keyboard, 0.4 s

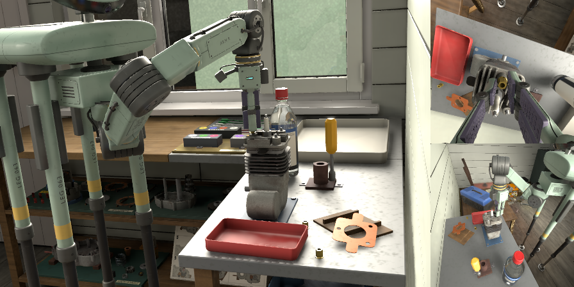R 71 301 1292, 0 100 0, 3 0 100, 19. Base. Camera 536, -2 26 97, 100 8 0

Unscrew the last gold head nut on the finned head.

> f1 w1 e48
